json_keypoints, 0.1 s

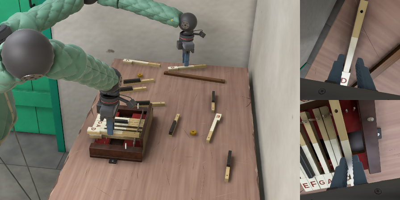R 582 -12 83, -1 0 -100, 0 -100 0, 12. L 811 651 39, 0 0 -100, 32 -95 0, 24. Base. Camera 892 -1284 1024, -11 84 -53, 99 13 1
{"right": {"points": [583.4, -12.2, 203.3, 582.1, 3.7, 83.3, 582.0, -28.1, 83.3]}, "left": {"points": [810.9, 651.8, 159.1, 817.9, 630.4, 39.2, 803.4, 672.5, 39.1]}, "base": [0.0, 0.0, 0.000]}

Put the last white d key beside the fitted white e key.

{"right": {"points": [582.6, -12.3, 194.9, 581.4, 1.2, 74.9, 581.3, -25.9, 74.9]}, "left": {"points": [810.2, 651.6, 144.6, 817.3, 630.2, 24.6, 802.9, 672.3, 24.5]}, "base": [0.0, -0.1, 0.000]}
